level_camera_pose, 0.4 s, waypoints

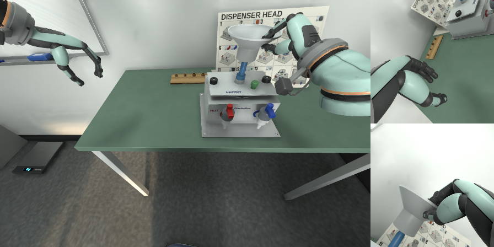R 188 123 361, -27 47 84, 2 -87 50, 0, tips 10 31 104, 21 40 105, 4 42 106. L -252 161 309, 0 100 -1, -55 0 -83, 34, tips 13 -16 105, 20 -62 106, 5 -63 105. Base. Camera 383, -4 75 66, 100 5 0
R547531340473547584502413550000t500500500i500500500m500500500 L437540327500600499445500417034t500500500i500500500m500500500 B500500500

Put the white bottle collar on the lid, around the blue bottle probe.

R547537340473547584502413549000t504516494i496493497m500490494 L437540327500600500445500417034
